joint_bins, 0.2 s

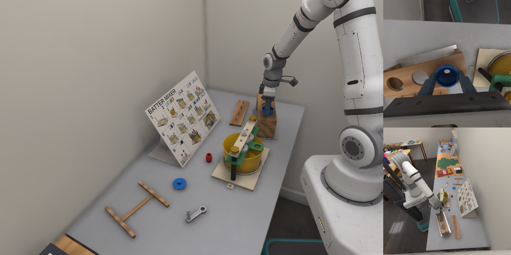R joints 68 26 119 0 36 129, 229 -422 137, 0 0 -100, 30 95 0, 52. Torso joints 527. Base. Camera 469 514 741, 9 -80 -60, -100 -7 -7

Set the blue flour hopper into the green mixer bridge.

123 112 131 128 140 135 97 128 128 128 128
